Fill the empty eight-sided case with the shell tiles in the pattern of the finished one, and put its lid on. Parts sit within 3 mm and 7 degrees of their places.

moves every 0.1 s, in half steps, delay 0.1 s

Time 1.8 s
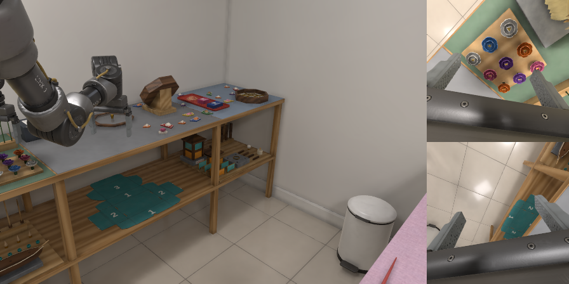C524 R422613508500600500401500512110e414574435 L323627521500600500401500512110e303577447

hold
B501500497
B505500491
B509500481
B514500471
R504504502 L505502504 B518499462
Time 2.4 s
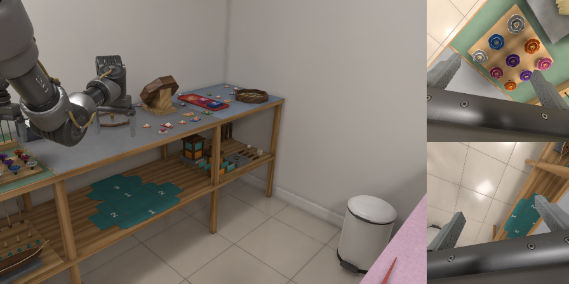C524 R429612507500600500401500517110e418574436 L331627525500600500402500517110e307577453

R505502502 B523499454
B526499447
R502500499 L502500499 B530498440
B533498432
L504500500 B536498428
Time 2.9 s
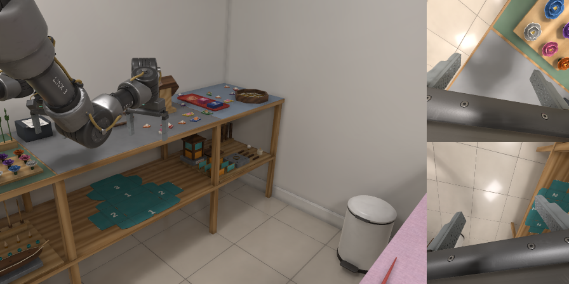C524 R464612501500600500408500540110e434574434 L373627541500600500408500540110e330576474

R504500500 L504500500 B538497424
B538497421
B540497419
B540497420
R499500498 B541497417
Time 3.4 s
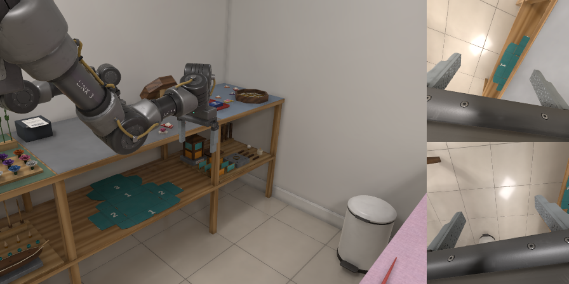C524 R501612484500600500422500563110e456574427 L424627547500600500422500563110e368576496

B540497419
B539497422
B536497426
B534497430
B532497436
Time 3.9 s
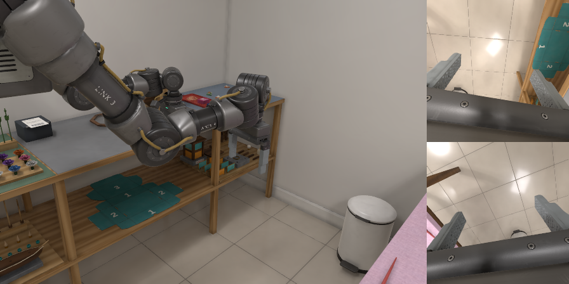C524 R536613453500600500446500584110e474575414 L483627537500600500446500584110e409576505

L497498499 B529498444
R498498501 B525498452
R498498504 B521498458
B516499466
L496498500 B512499476
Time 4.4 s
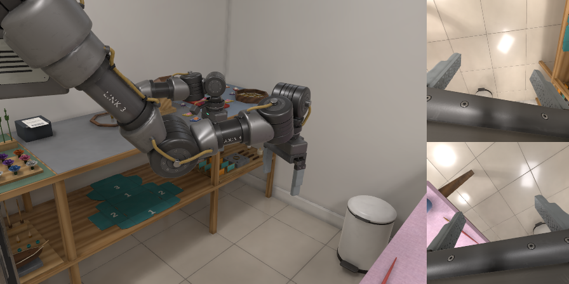C524 R550613434500600500460500591110e483574404 L511628525500600500460500592110e436576505

B508499484
R497498502 L495498503
hold
hold
hold
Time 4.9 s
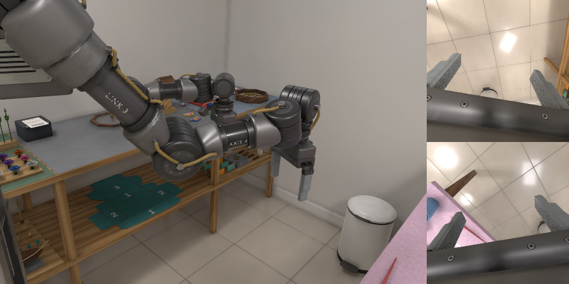C524 R551613432500600500461500592110e484574403 L513627524500600500461500592110e439577505

hold
hold
hold
hold
hold
